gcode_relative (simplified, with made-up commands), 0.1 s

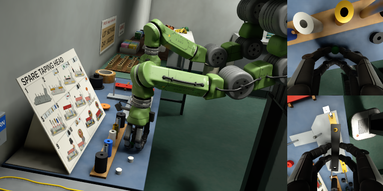R 497 -61 105, -1 -1 -100, -98 21 0, 17, tips 18 -15 146, 18 18 146, -18 16 146, -18 -17 146. L 482 318 14, 0 0 -100, -26 -97 0, 16, tips 18 16 146, 18 -16 146, -18 -6 146, -18 5 146. Base. Camera 417 1182 525, 7 -93 -35, -98 -12 13

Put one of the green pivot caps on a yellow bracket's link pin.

T1 G91 G1 X-3.4 Y12.1 Z-13.4 A0.0 B0.0 C3.7 S2.1
T2 G91 G1 X0.0 Y0.0 Z0.0 A0.0 B0.0 C0.0 S0.5
